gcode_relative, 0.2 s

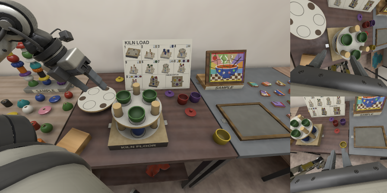R 399 -166 276, 41 50 -77, 77 -64 -1, 19. L 275 345 242, 36 -23 -90, 23 -92 33, 75. Base. Head 32 43. Camera 111 44 473, 63 39 -68, 53 -85 0

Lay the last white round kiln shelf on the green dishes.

T2 G91 G1 X-4.6 Y24.9 Z-9.2 A-3.9 B-1.7 C7.0 S75.3
